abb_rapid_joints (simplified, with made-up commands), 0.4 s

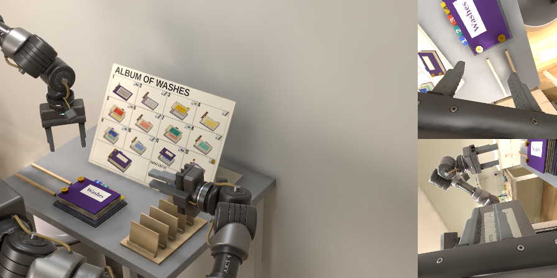R joints 61 60 -46 108 -36 61 -17, 443 -202 212, -28 96 0, 0 0 -100, 20. L joints 138 20 -112 120 -63 37 -111, 421 137 161, 0 0 -100, -87 50 0, 70. Torso joints 529. Camera -325 -1206 1136, 57 61 -54, 72 -69 -2
T_ROB_R: MoveAbsJ [60.8,59.8,-46.1,108.0,-35.9,60.8,-16.7], v10, fine, tool0;
T_ROB_R: g_MoveTo 20.0;
T_ROB_L: MoveAbsJ [137.9,20.0,-112.4,119.6,-63.3,36.7,-110.7], v10, fine, tool0;
T_ROB_L: g_MoveTo 70.4;
Set_torso [529.5];

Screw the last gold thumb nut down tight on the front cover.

Stop;
